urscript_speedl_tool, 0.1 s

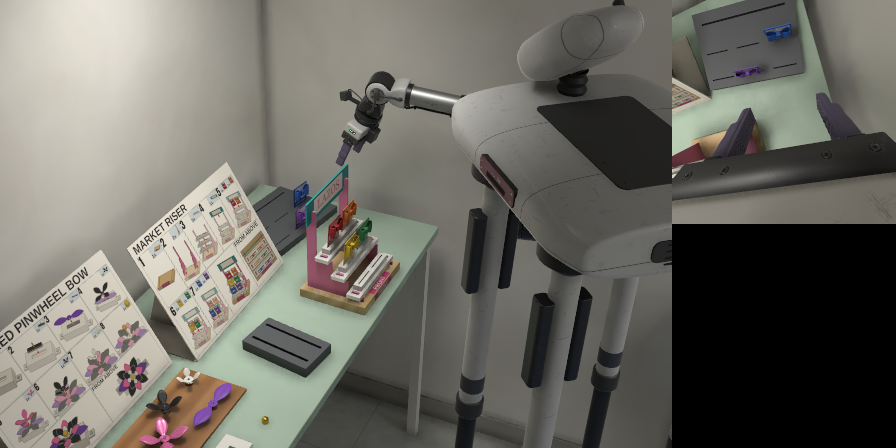R 34 1106 2064, -33 92 19, 52 1 85, 77. Base. Camera 2113, 0 54 84, 100 0 0

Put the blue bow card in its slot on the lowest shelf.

speedl(in_tool([0.122, 0.020, 0.196, -0.02, 0.20, 0.10]), a=5)
rq_move(77)
set_base([0.000, 0.000, 0.00])
